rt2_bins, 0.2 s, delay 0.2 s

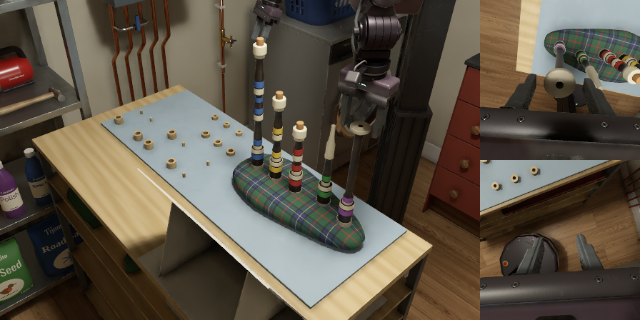R 407 -143 242, 30 17 -94, 50 -87 0, 45. L 153 563 350, 0 0 -100, 81 -59 0, 66. Base. Camera 336 1437 903, 7 -80 -60, -100 -8 0

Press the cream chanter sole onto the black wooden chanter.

0 128 128 128 128 128 128 150 138 133 160 127 128 128 103 128 128 128
